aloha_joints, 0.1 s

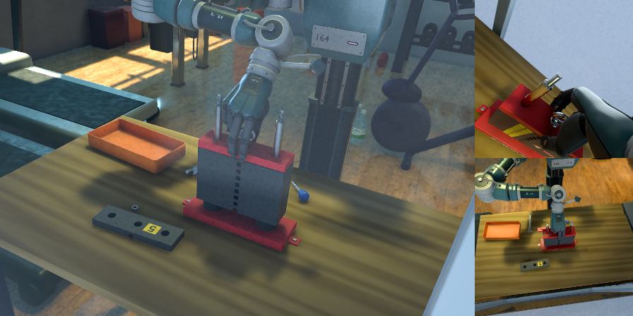R joints 86 40 -96 127 45 -87 88, 477 -49 992, 1 -7 -100, 100 1 1, 50, tips 15 15 124, 24 80 125, 6 80 126, -10 43 56, -22 42 51. Torso joints 740. Base. Camera 1184 241 1395, -80 -35 -49, -44 90 7
[1.508, 0.692, -1.684, 2.212, 0.780, -1.522, 1.544, 0.52, 0.015, 0.015, 0.124, 0.024, 0.080, 0.125, 0.006, 0.080, 0.126, -0.010, 0.043, 0.056, -0.022, 0.042, 0.051, 0.740, 0.000, 0.000, 0.000]

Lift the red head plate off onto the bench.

[1.510, 0.692, -1.681, 2.219, 0.783, -1.528, 1.546, 0.37, 0.017, 0.047, 0.116, 0.023, 0.063, 0.122, 0.006, 0.064, 0.121, -0.010, 0.043, 0.055, -0.021, 0.041, 0.051, 0.740, 0.000, 0.000, 0.000]
